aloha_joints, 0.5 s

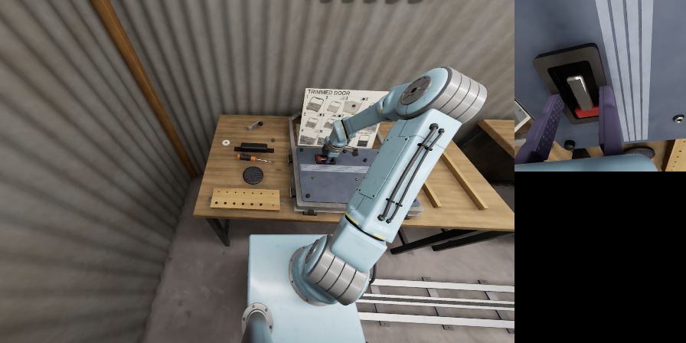R joints 36 44 25 109 -42 38 -87, 528 -151 96, 1 0 -100, -100 5 -1, 40. Torso joints 563. Base. Head 0 55. Camera 12 185 740, 57 0 -82, 0 -100 0
[0.628, 0.776, 0.438, 1.904, -0.738, 0.668, -1.514, 0.56, 0.563, 0.000, 0.000, 0.000, 0.000, 0.961]

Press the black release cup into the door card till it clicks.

[0.617, 0.799, 0.424, 1.900, -0.745, 0.648, -1.498, 0.56, 0.563, 0.000, 0.000, 0.000, 0.000, 0.961]
